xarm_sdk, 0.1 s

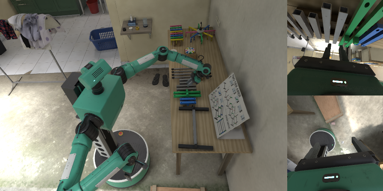R 405 -359 255, 0 0 -100, 0 -100 0, 110. L 562 502 108, -62 -17 -76, 26 -96 0, 27. Base. Camera 706 -694 1340, -29 60 -75, 94 31 -11
right.set_servo_cartesian([404.9, -358.8, 255.5, -180.0, 0.1, 0.0])
right.set_gripper_position(850)
left.set_servo_cartesian([562.2, 501.5, 108.1, 179.8, 40.2, 15.2])
left.set_gripper_position(207)
base.move(0.0, 0.0, 0.0)

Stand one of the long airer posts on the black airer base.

right.set_servo_cartesian([405.1, -358.8, 255.7, -180.0, 0.1, 0.0])
left.set_servo_cartesian([564.0, 501.7, 99.7, 179.8, 40.2, 15.2])
base.move(0.0, -0.1, 0.0)
